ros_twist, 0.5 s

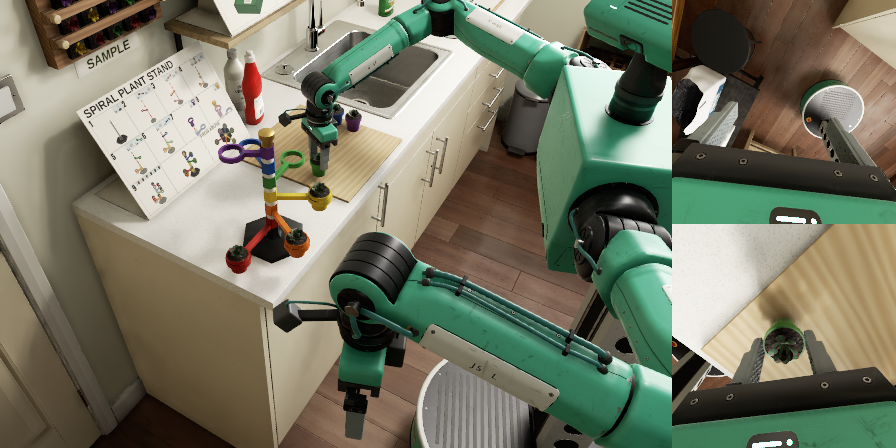R 657 -267 56, 0 0 -100, 65 -76 0, 49. L 436 547 335, 0 0 -100, 0 -100 0, 110. Base. Camera 415 933 979, 11 -72 -69, -98 -18 3

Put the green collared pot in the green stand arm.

right_twist: {linear: {x: 0.013, y: 0.086, z: 0.154}, angular: {x: 0.00, y: 0.01, z: 0.02}}
right_gripper: {position: 0.045}
left_twist: {linear: {x: 0.000, y: -0.001, z: 0.000}, angular: {x: 0.00, y: 0.00, z: 0.00}}
left_gripper: {position: 0.110}
cmd_vel: {linear: {x: 0.000, y: 0.000}, angular: {z: 0.000}}
